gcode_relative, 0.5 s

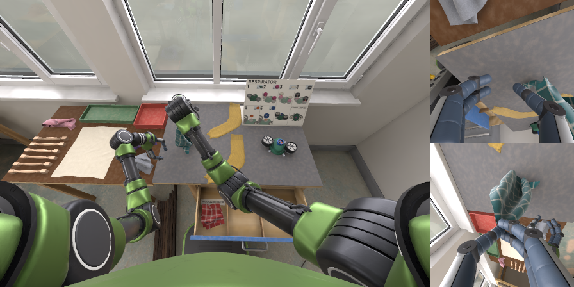R 630 188 1033, 33 27 -91, -94 1 -34, 0, tips 0 -4 146, 12 2 147, -12 2 147. L 523 299 847, -7 -37 -93, 92 -39 9, 36, tips 0 27 145, 12 -26 147, -12 -27 147. Base. Head 0 57. Camera 104 2 1601, 54 0 -84, 0 -100 0

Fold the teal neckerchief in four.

T1 G91 G1 X-0.9 Y0.7 Z1.3 A0.0 B0.0 C0.0 S0.1
T2 G91 G1 X0.0 Y0.0 Z0.0 A0.0 B0.0 C0.0 S36.2
